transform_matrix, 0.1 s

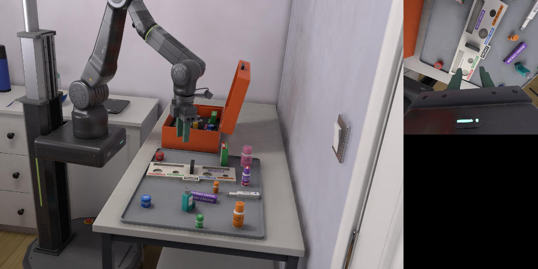R 504 -190 986, 0 1 -100, 63 -78 0, 41. Camera 800 -1412 1511, -17 91 -38, 98 21 6
matrix: 0.777 0.630 0.002 0.504 0.630 -0.777 0.006 -0.190 0.006 -0.003 -1.000 0.986; gripper: 0.041

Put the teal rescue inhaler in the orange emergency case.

matrix: 0.716 0.698 -0.002 0.523 0.698 -0.716 -0.001 -0.242 -0.001 -0.001 -1.000 0.985
